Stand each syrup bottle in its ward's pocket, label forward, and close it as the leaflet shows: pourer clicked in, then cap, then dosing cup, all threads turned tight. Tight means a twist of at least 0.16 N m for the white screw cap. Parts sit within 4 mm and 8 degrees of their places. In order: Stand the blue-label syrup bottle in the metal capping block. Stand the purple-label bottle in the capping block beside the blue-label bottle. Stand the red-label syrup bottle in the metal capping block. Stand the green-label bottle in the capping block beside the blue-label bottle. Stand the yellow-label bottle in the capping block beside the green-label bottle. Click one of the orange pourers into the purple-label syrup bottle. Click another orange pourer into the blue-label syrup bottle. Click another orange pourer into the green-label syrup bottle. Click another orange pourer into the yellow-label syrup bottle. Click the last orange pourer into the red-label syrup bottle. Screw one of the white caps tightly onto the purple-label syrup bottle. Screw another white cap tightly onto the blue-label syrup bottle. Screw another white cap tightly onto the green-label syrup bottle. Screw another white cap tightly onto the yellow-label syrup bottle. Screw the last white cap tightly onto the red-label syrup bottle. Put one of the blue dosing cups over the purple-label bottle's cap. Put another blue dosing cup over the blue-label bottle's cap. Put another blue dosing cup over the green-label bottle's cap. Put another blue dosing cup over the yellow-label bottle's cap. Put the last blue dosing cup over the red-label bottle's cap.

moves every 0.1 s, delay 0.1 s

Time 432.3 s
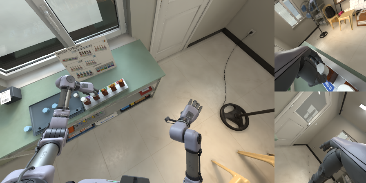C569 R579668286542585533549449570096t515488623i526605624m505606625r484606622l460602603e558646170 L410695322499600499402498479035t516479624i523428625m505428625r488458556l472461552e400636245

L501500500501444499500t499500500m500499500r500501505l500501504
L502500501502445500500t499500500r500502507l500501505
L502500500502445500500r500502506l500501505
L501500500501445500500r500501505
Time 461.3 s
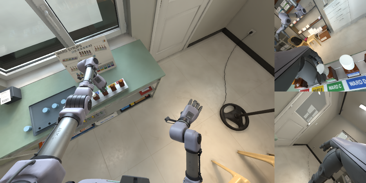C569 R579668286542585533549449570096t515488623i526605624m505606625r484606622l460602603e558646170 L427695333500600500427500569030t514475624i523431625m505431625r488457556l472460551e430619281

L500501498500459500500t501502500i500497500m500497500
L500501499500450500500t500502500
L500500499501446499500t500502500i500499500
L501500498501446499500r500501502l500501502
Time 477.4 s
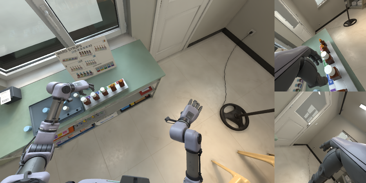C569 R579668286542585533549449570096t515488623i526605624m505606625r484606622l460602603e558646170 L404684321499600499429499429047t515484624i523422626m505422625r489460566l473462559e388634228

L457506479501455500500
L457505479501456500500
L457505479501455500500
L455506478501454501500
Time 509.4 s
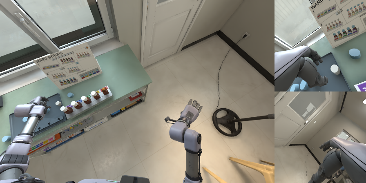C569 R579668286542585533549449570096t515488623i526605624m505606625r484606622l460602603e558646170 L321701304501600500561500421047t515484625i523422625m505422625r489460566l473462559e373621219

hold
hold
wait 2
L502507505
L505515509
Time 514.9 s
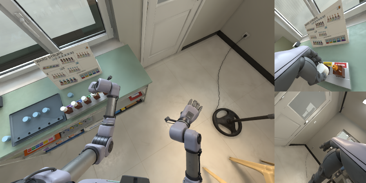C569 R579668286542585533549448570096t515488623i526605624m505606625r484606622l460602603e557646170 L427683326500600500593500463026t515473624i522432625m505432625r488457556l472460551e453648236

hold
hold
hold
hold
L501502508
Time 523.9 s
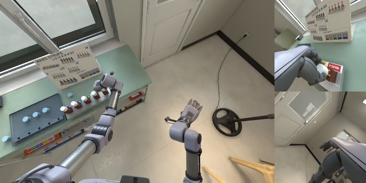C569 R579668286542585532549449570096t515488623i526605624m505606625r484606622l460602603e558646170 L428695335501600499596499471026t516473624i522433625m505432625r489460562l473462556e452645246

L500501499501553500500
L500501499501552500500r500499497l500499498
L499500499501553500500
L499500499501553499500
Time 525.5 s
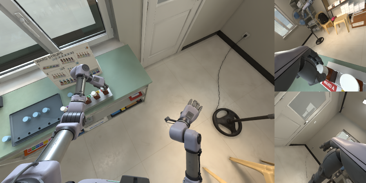C569 R579668286542585533549448570096t515488623i526605624m505606625r484606622l460602603e557646170 L427695334500600501403500522026t515473624i522434625m505432625r488458556l472460552e421631267

L501501500499532500500
L501500500499524500500
L502500500499512501500
hold
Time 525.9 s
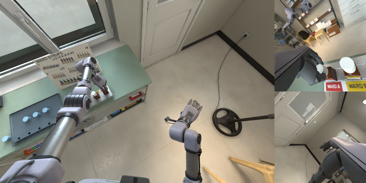C569 R579668286542585533549448570096t515488623i526605624m505606625r484606622l460602603e557646170 L427695335501600500422500563026t515473624i522434625m505432625r488458556l472460552e429616283

hold
Lt501485496i500506498r500499500l500499499
L501500500500498500500t500493498i500503499m500504498
L501500499500496500500t500501500i500500501m500500501r500501500l500501500
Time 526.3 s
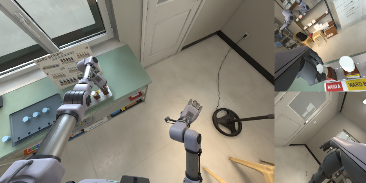C569 R579668286542585533549449570096t515488623i526605624m505606625r484606622l460602603e558646170 L427695334500600500424500566026t515473624i522434625m505432625r488458556l472460551e430614284

L501501499500496500500i500499500m500499500r500501500l500501501
L500501500500494499500
L500501501500483500500t500501500i500499499m500499499
L499501500500471500500i500498500m500499500
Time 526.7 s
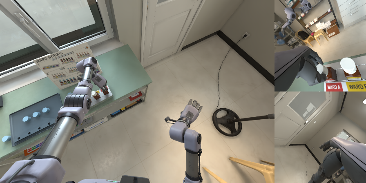C569 R579667286542585533549449570096t515488623i526605624m505606625r484606622l460602603e558646170 L428695334500600500420500560029t514475624i522432625m505430626r488458556l472461552e429618281

L500501498500458500500t500504500i500495500m500496500
L500500499501449500500
L501500499501445499500m500498500
L502500499501444499500r500501502l500501502
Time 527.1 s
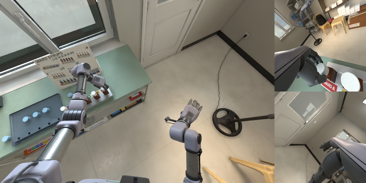C569 R579668286542585533549449570096t515488623i526605624m505606625r484606622l460602603e558646170 L427695334498600500400498508036t514478624i523428625m505427626r488458556l472461552e419633263

L502500499501444499500r500501505l500501504
L501500500501445499500r500501507l500501505
L501500500501444499500t501500500r500501506l500501505
L501500501501444500500r500500505
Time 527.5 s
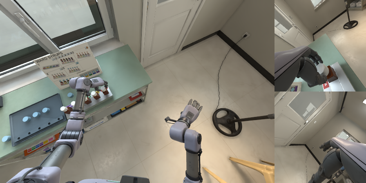C569 R579668286542585532549449570096t515488623i526605624m505606625r484606622l460602603e558646170 L428695334499600499426499433038t514479624i523427625m505427625r489460561l473462555e416644241

L502500501501443500500r500500503l500500502
L501500501501444501500l500500501
L501499502501444501500r500500501l500500501
L501500502501444501500
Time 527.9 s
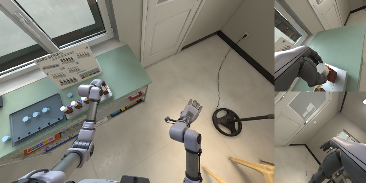C569 R579668286542585532549449570096t515488623i526605624m505606625r484606622l460602603e557646170 L428695334501600499497499400038t515479624i523427625m505427625r489460565l473462559e431650230

L501500502500443502500
L501500501499443502500
L500499502500445502500
L500499502500445502500
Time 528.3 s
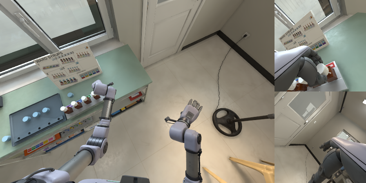C569 R579668286542585533549448570096t515488623i526605624m505606625r484606622l460602603e557646170 L428696334502600499571498430038t515479624i523427625m505427625r489460566l473462559e447649236

L500499502499445501500
L500499502499444501500
L499499501499444501500
L499499500499444501500
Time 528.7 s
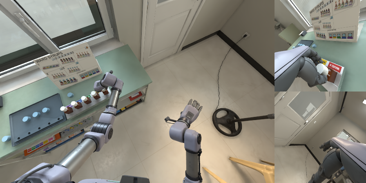C569 R579668286542585533549448570096t515488623i526605624m505606625r484606622l460602603e557646170 L428696335501600500600499503038t515479624i523427625m505427625r489460566l473462559e453641254

L499498500499446501500
L499498501499448500500
L499497500499466500500
L499497499499486500500
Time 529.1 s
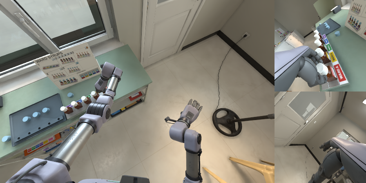C569 R579667286542585533549448570096t515488623i526605624m505606625r484606622l460602603e557646170 L428696335500600501568499573038t515479624i523427625m505427625r489460566l473462559e451624276

hold
hold
hold
hold
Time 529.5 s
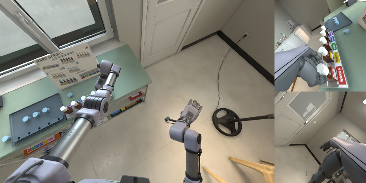C569 R579668286542585533549449570096t515488623i526605624m505606625r484606622l460602603e558646170 L428695335500600500559500581038t515479624i523427625m505427625r489460566l473462559e450620280

L500500500499502500500t500498500i500502500m500504500
L500500500499505500500t500494500i499505500m500507500
L500500500500509500500t500491500i499508500
L501501499500516500500t500494500m500506499
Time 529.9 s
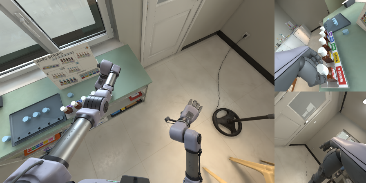C569 R579668286542585533549449570096t515488623i526605624m505606625r484606622l460602603e558646170 L428695335500600500562500579033t515477624i523429625m505430626r489460566l473462559e450620280

L501501500500532500500t500502500i500501500m500500499
L502502500500547499500t500493498i500502499m500505498r500500499l500500499
L502502498500553500500t501484495i500506498m500508497r500500497l500500497
L501501499501554500500t501478494i499509498m500511497
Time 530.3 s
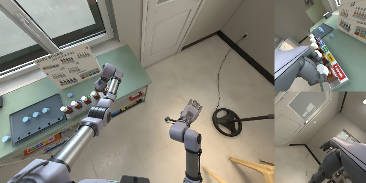C569 R579668286542585533549449570096t515488623i526605624m505606625r484606622l460602603e558646170 L428695335501600499589500545029t516476624i522432625m505432625r489460566l473462559e453632267

L501501499501556500500r500500497
L500501499501555500500i499509498m500512496r500500497l500500498
L500501499501554500500l500500498
L500501499501555500500t500481494r500500497l500500498
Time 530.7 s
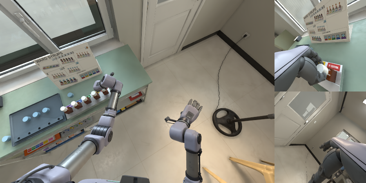C569 R579668286542585532549449570096t515488623i526605624m505606625r484606622l460602603e558646170 L428695335501600499595499468026t516473624i522433625m505432626r489460562l473462556e452645245

L500501499501555500500r500499497l500499498
L500501499501555500500
L499500499501554500500r500499497l500499498
L499500499501555499500
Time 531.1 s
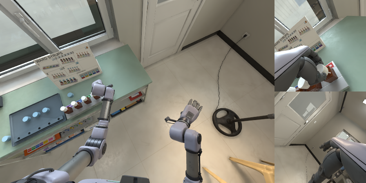C569 R579668286542585533549449570096t515488623i526605624m505606625r484606622l460602603e558646170 L428696335500600499543499410026t516473624i522433625m505432625r488459558l473461554e443650232

L499501499500556499500
L499501500500556499500t500481494r500499499l500499498
L499501500500554498500
L498500500500555498500
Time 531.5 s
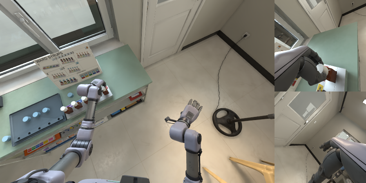C569 R579668286542585533549449570096t515488623i526605624m505606625r484606622l460602603e558646170 L428696334498600499465499406026t516473624i522433625m505432625r488458556l472461552e425649232

L498501500500555498500
L499501500500554499500
L499500500500547499500
L500500500499541499500
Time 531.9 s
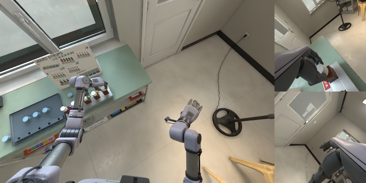C569 R579668286542585533549448570096t515488623i526605624m505606625r484606622l460602603e558646170 L428696334499600501409499459026t516473624i522433625m505432625r488458556l472460551e415641247

L500500501499537499500
L500500501499535499500
L500501501499535500500
L501501501499535501500
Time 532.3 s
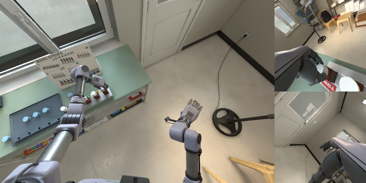C569 R579668286542585533549448570096t515488623i526605624m505606625r484606622l460602603e557646170 L427696334500600501401500514026t516473624i522433625m505432625r488458556l472460551e420633264

L501500500499531500500
L501501500499527500500
L501500500500523501500
L502500500500514501500t497481494m500511496r500499500
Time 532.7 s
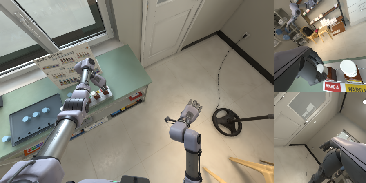C569 R579668286542585533549448570096t515488623i526605624m505606625r484606622l460602603e557646170 L427696335501600500417501556025t517473624i522433625m505432625r488458556l472460551e428619280

L501500499
hold
hold
L501500500500499500500t497488497i500506498m500507498
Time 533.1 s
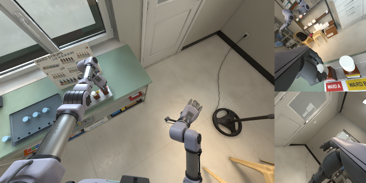C569 R579668286542585533549449570096t515488623i526605624m505606625r484606622l460602603e558646170 L427696334500600500424500565025t518473624i522433625m505432625r488457556l472460551e430614285

L501500500500497500500t499497500i500501500m500502500
L501500500500496500500t500501500i500499500m500499500
L500501500500494500500
L500501500500484500500i500499500m500499500
